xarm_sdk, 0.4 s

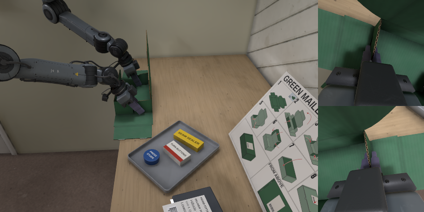R 475 -112 841, 56 1 -83, 1 -100 -1, 7. L 457 118 839, 36 5 -93, 15 -99 0, 6. Base. Camera 541 -923 1455, 1 80 -59, 100 -4 -3
right.set_servo_cartesian([474.8, -112.0, 841.5, -179.4, -34.1, 0.1])
right.set_gripper_position(62)
left.set_servo_cartesian([457.1, 118.2, 839.1, 179.7, -21.1, 8.7])
left.set_gripper_position(58)
base.move(0.0, 0.0, 0.0)

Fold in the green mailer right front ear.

right.set_servo_cartesian([472.2, -111.6, 837.5, -179.3, -34.5, 0.4])
right.set_gripper_position(0)
left.set_servo_cartesian([456.1, 118.7, 836.0, 179.7, -20.2, 8.8])
left.set_gripper_position(221)
base.move(-0.1, 0.0, 0.0)
